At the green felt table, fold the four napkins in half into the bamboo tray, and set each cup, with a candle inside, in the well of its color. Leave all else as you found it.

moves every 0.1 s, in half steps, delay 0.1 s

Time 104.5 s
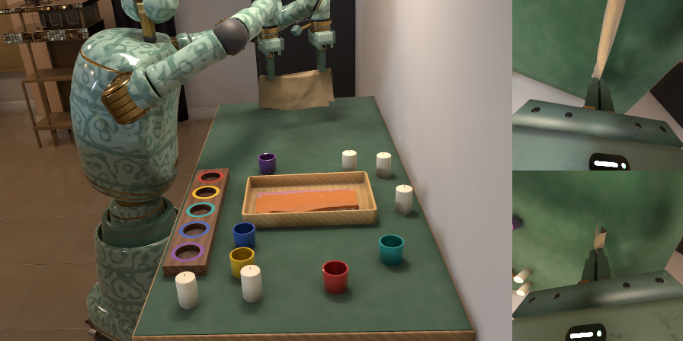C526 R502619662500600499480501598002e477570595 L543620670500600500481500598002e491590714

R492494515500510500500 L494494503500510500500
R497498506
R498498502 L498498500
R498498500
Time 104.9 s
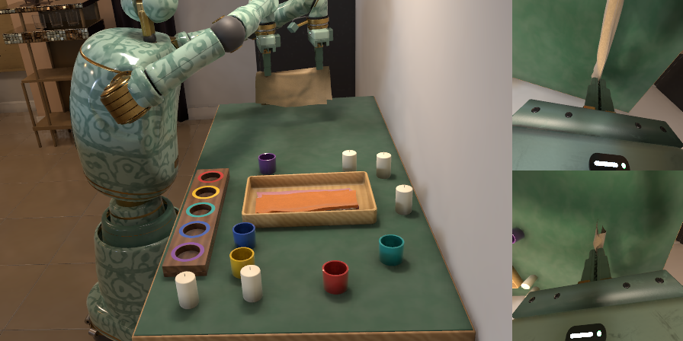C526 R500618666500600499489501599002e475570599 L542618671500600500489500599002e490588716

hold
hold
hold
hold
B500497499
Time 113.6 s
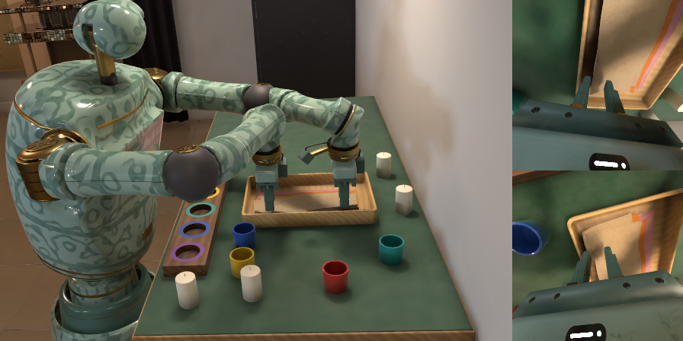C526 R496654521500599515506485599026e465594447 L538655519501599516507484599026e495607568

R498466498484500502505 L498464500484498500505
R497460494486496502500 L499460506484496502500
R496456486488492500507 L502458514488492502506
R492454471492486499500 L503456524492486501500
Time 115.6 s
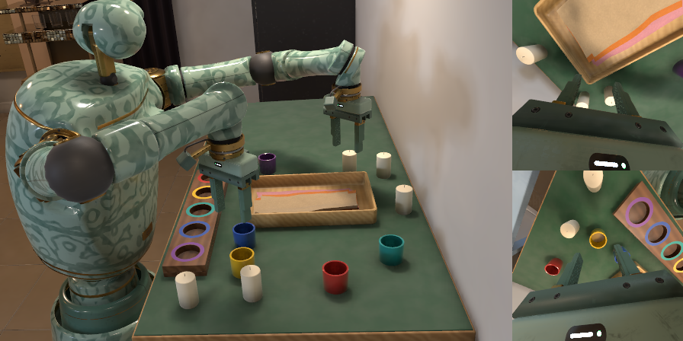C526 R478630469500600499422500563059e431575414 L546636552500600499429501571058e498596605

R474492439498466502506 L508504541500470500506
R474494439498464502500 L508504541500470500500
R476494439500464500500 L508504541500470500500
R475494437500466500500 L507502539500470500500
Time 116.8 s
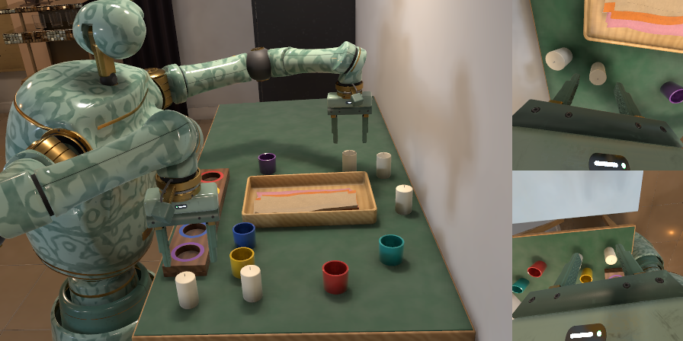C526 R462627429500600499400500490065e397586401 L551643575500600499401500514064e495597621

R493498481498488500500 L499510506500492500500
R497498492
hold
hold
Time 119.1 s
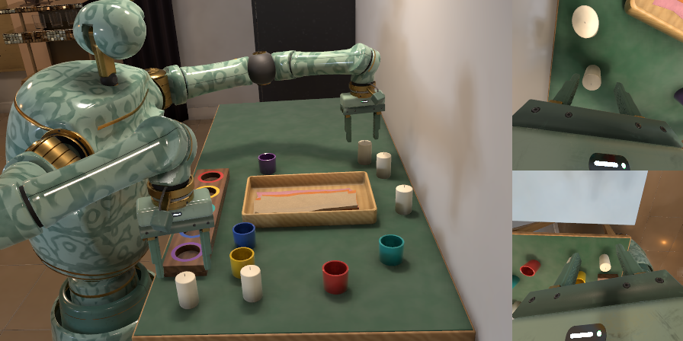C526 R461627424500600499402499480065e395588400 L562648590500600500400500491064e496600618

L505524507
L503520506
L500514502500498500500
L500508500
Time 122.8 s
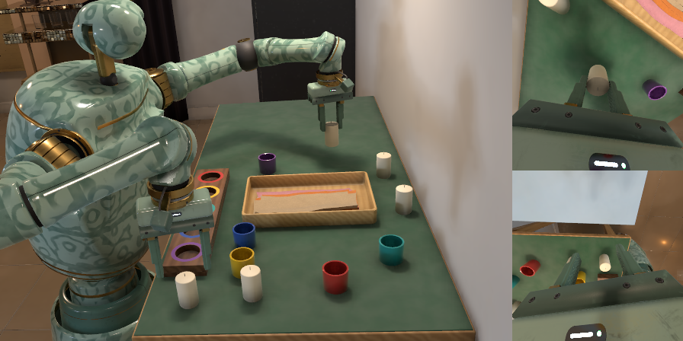C526 R461627424499600499402499480065e395588400 L539638591501600500403501477037e486594638

L410500494498488502500
L410500494498488502500
L413500496500486502500
L415500495500486502500
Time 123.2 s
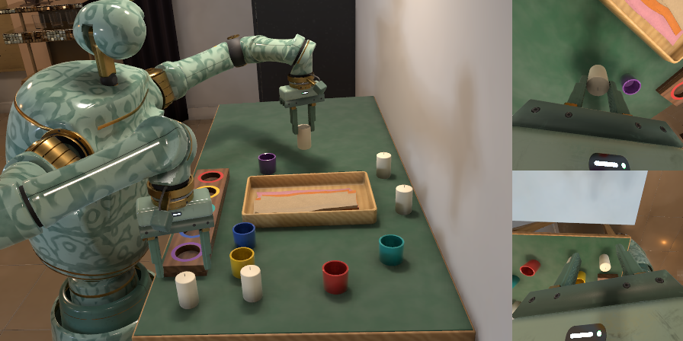C526 R461627424500600499402499480065e395588400 L520638590501600500405501468037e478593648

L417500495498488502500
L423504496499490504500
L433506499500490502500
L447506499500492502500
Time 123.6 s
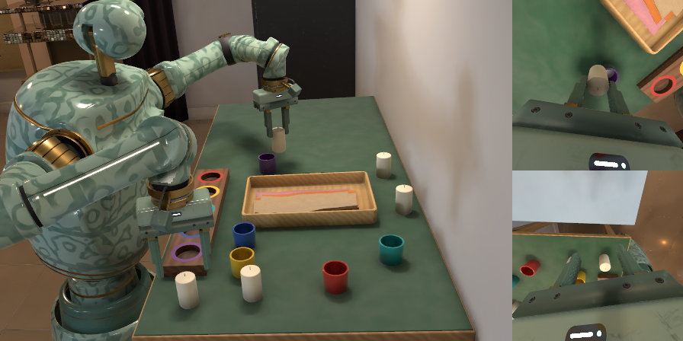C526 R461627424500600499402499480065e395588400 L503639589501600500408500460037e472592654

L462506501
L474506502500498502500
L484504500500496500500
hold
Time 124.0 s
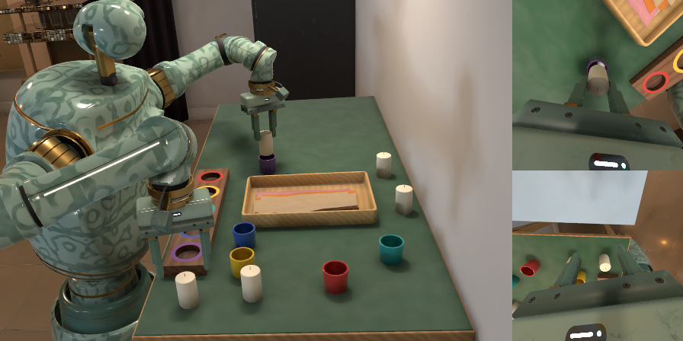C526 R461627424500600499402499480065e395588400 L496640589500600500410500456037e469593656

hold
hold
L498500500
L498504500
L498506502
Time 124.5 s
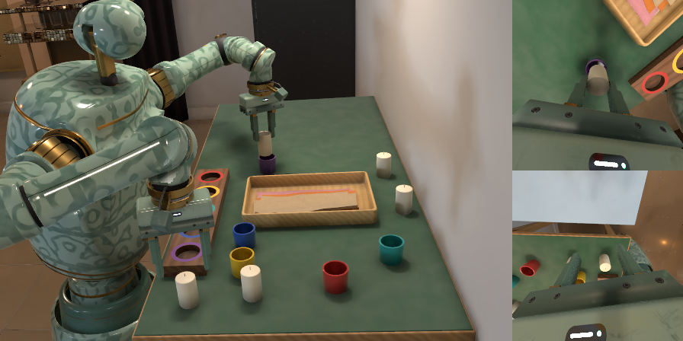C526 R461627424500600499402499480065e395588400 L495640589500600500410500456037e468593656

L498508502
L500510500
L500508500
L498508500
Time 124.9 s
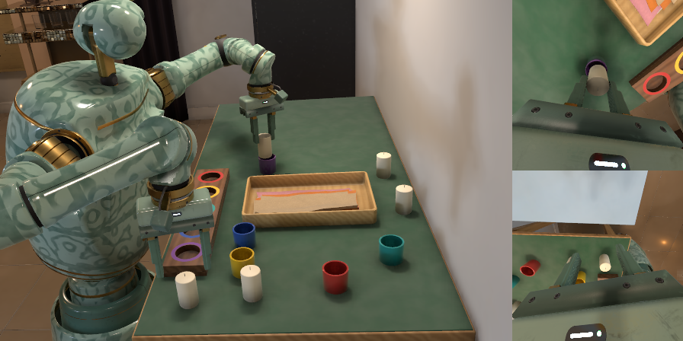C526 R461627424500600499402499480065e395588400 L495643589500600500410500456037e468594657

L498508500
L498506500
L498504500
hold
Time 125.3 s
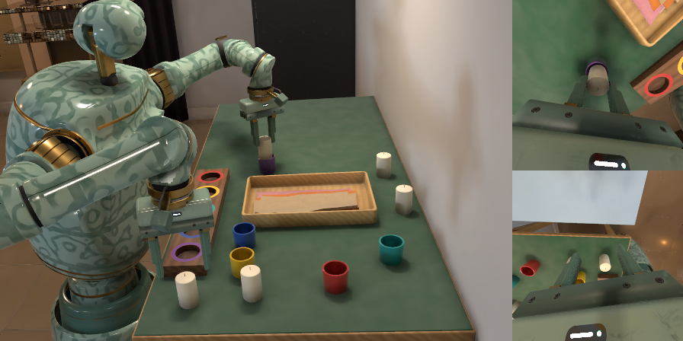C526 R461627424500600499402499480065e395588400 L495644589500600500410500456037e468595657

hold
hold
L500502500
L500508500
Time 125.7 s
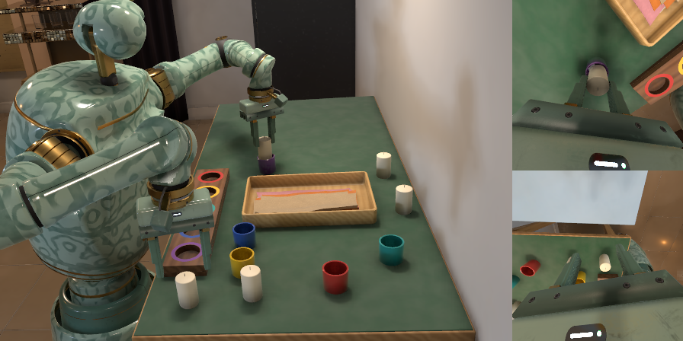C526 R461627424500600499402499480065e395588400 L495645589500600500410500456037e468595657

L498516500
L498522500
L498522500
L500520500
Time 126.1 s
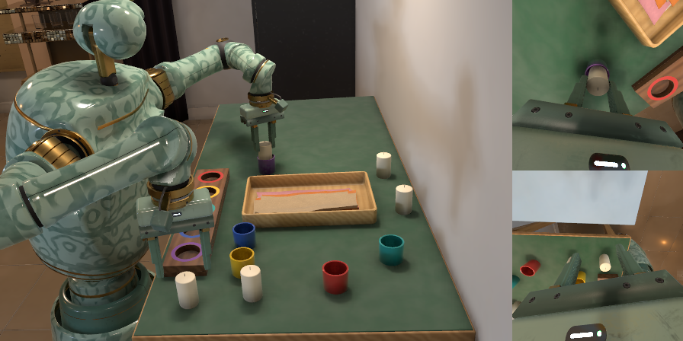C526 R461627424500600499402499480065e395588400 L495649589500600500410500456037e468596657

L500518500
L500512500
L498506500
L498504500
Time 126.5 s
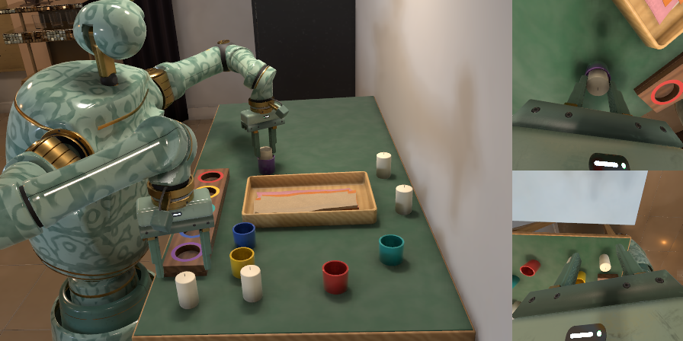C526 R461627424500600499402499480065e395588400 L495653589500600500410500456037e468598657

hold
hold
L500500500500500500527
hold
hold
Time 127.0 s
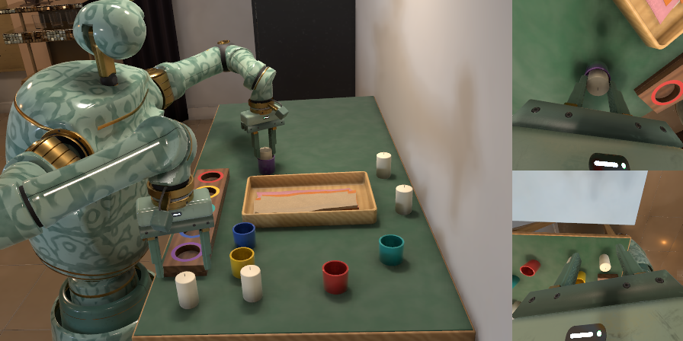C526 R461627424500600499402499480065e395588400 L495653589500600500410500456038e468598657

hold
hold
L500502500
L500506500
L500512500
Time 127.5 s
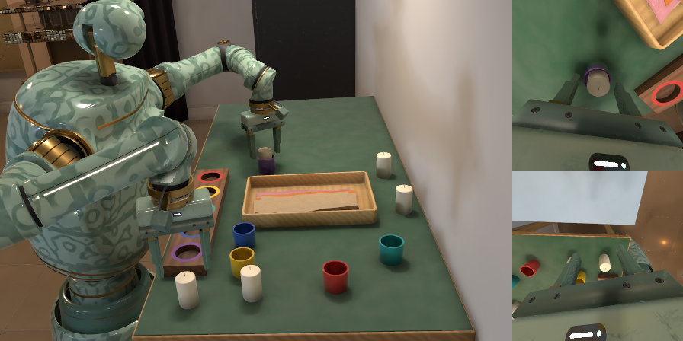C526 R461627424500600499402499480065e395588400 L495653589500600500410500456064e468598657

L500518500
L500520500
L500520498
L500514498
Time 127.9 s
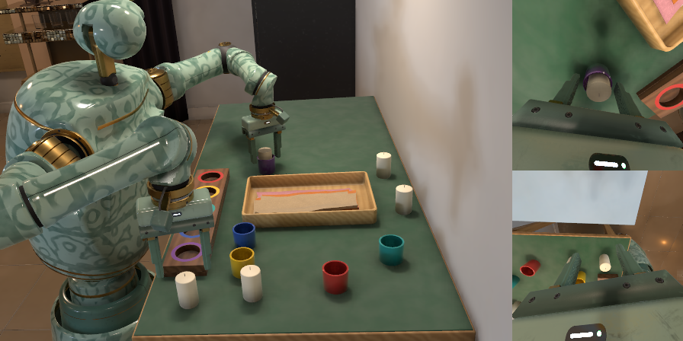C526 R461627424500600499402499480065e395588400 L496657589500600500410500456064e469600657

L500508500
L500504500
hold
hold
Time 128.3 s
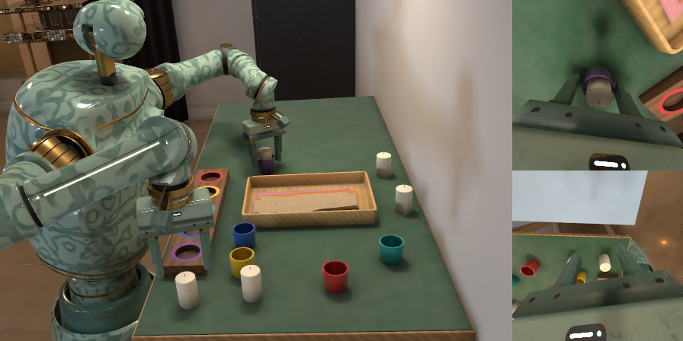C526 R461627424500600499402499480065e395588400 L496660589500600500410500456064e469601657

L498498500500500500494
hold
hold
L498500500500500500494
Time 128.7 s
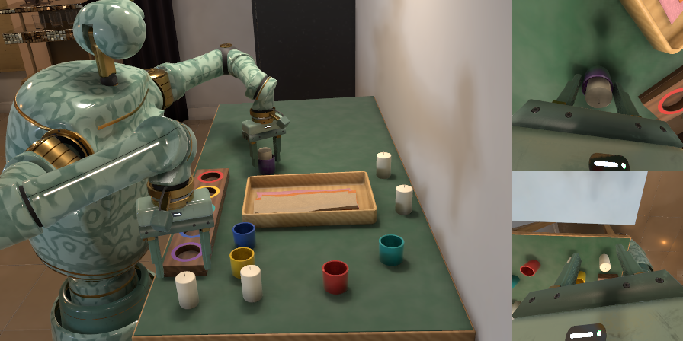C526 R461627424500600499402499480065e395588400 L496660589500600500410500456058e469601657

hold
L500500500498500500494
hold
L500500500500500500500
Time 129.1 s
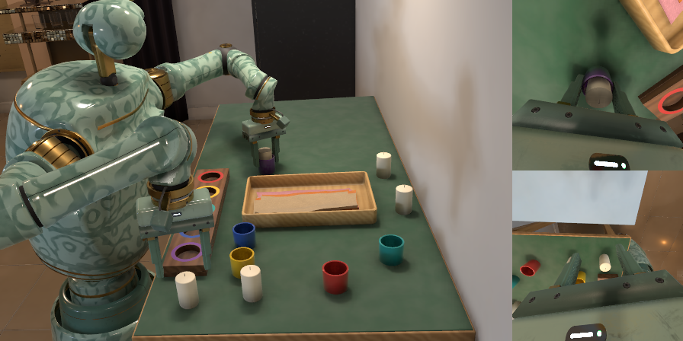C526 R461627424500600499402499480065e395588400 L496660589500600499410500456050e469601657

hold
L500500500500500500494
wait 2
L500494500
L500488500
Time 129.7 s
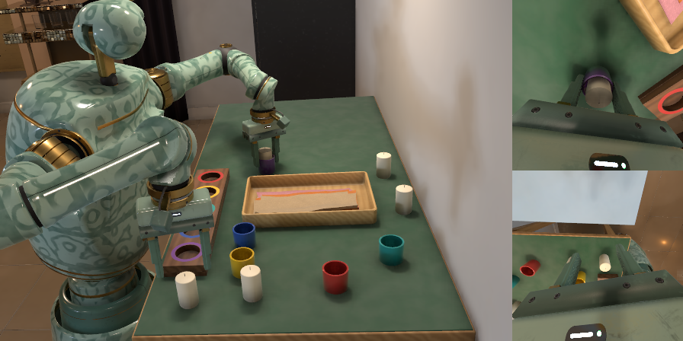C526 R461627424500600499402499480065e395588400 L496660589500600500410500456049e469601657

L498480500
L498472500
L498464498
L495458493
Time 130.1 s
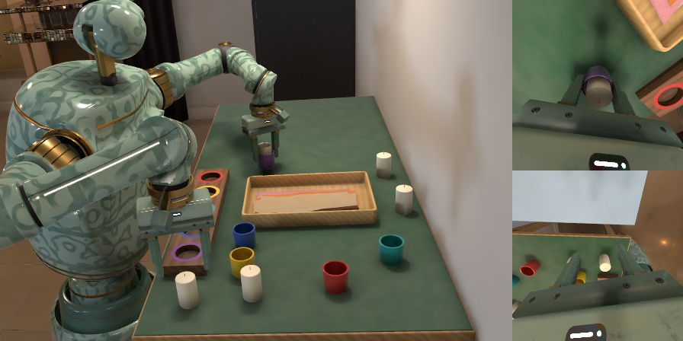C526 R461627424500600499402499480065e395588400 L496655589500600499410500456049e469599657

L490458483
L486462474502502500500
L481466462
L475472451500502500500
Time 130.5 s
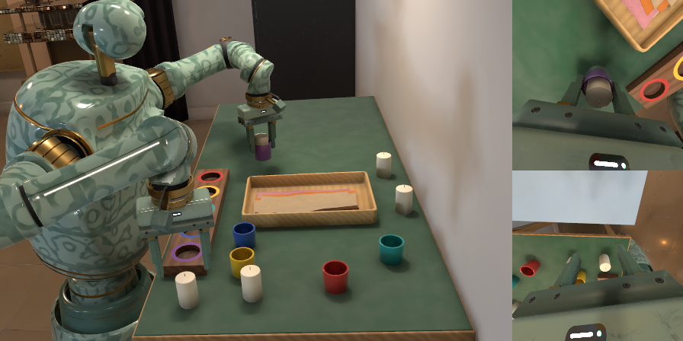C526 R461627424500600499402499480065e395588400 L493646584500600500410500456049e471595654

L470478444
L469482438500504500500e542470450
L468488432e544468439
L466494428500504502500e545472431
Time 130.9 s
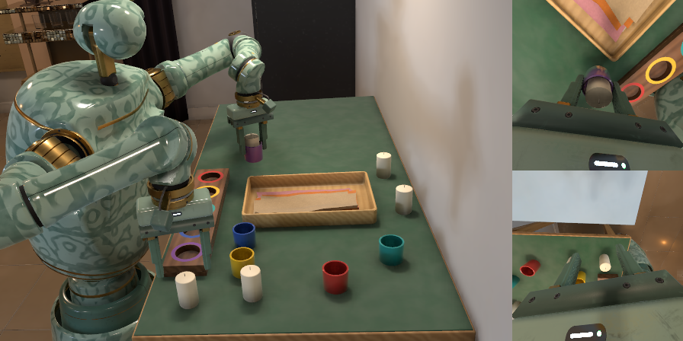C526 R461627424500600498402499480065e395588400 L487642571501600500409501458049e480589645

L466498426
L468500426498504500500
L467500424
L467500424498504500500
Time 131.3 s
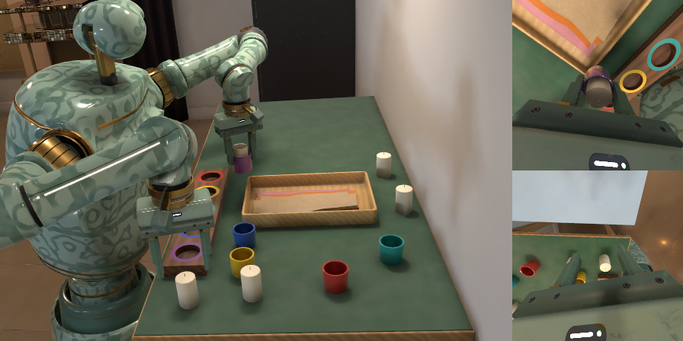C526 R461627424499600499402499480065e395588400 L479642554500600500408500461049e489584628

L467500424500504500500
L467500424500504500500
L467500422498504500500
L467498422498504498500
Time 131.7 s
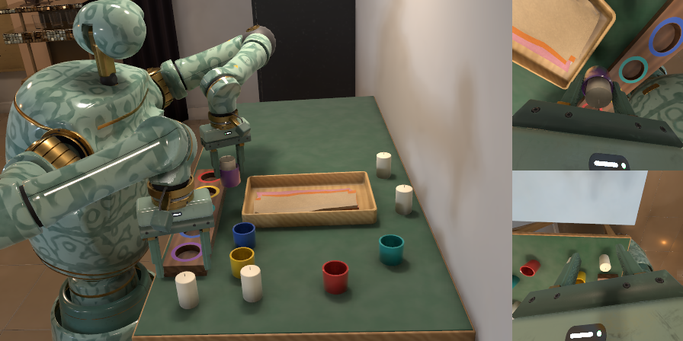C526 R461627424499600499402499480065e395588400 L472642537500600501407500464049e495580607

L469498423498504498500
L469500421498504500500e499504415
L469500421498504500500
L469500421498504500500
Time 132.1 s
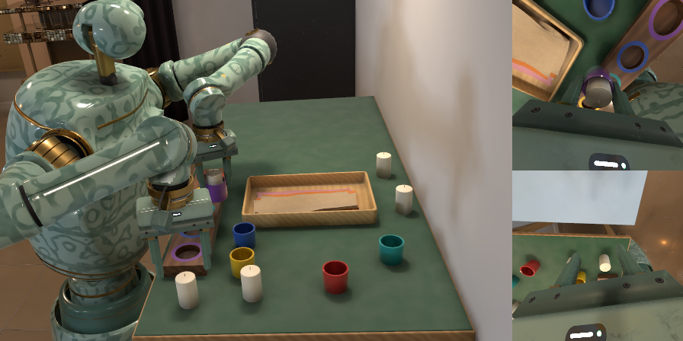C526 R461627424500600498402499480065e395588400 L465642519500600500406500467049e495578587

L467500422498504500500
L469500423498504500500
L472504429498504498500
L477508436498504498500
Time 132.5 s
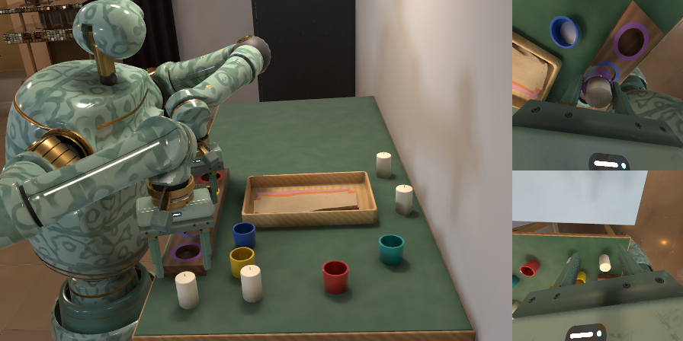C526 R461627424500600499402499480065e395588400 L457642502500600500405500469049e491578569

L483510446
L486514454498502500500
L489518461e489526467
L492520469500502500500
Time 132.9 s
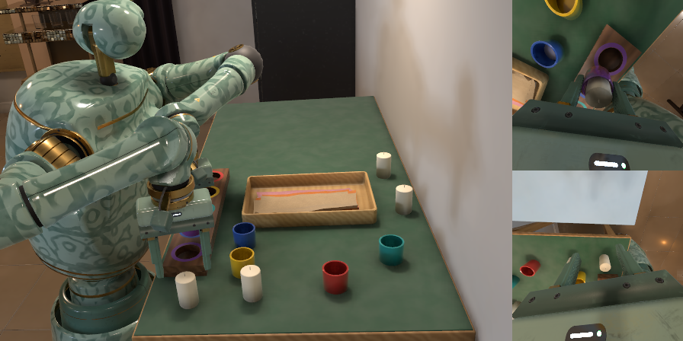C526 R461627424500600499402499480065e395588400 L453646491500600500404500471049e486580557

L495518475
L495512480
R498498500 L496508488498502500500
L497504492
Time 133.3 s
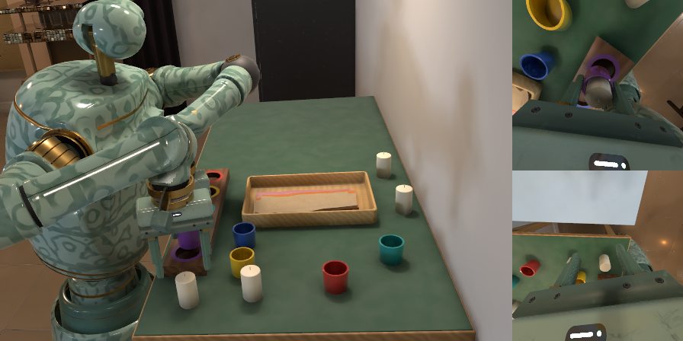C526 R461627424500600499402499480065e395588400 L452649486500600500404500472049e483584551

hold
hold
hold
L498500500
L497500496
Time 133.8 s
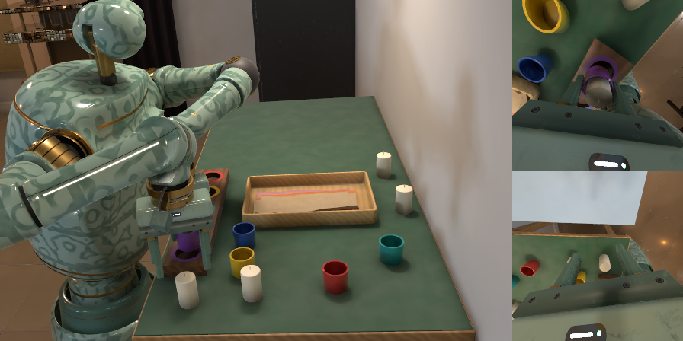C526 R461627424500600499402499480065e395588400 L452650485500600500404500473049e483585550

L495502493
L493502491
L495502493
L495500495
